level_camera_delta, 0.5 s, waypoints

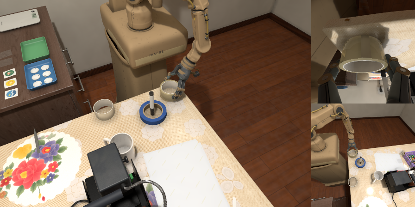R 51 702 661, -50 84 -20, 39 1 -92, 87, tips 0 -51 123, 10 51 124, -10 50 124. Camera 738, -2 77 63, 100 2 0

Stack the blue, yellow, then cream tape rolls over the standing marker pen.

R500493500499500499483t500540496i500468499m500469499
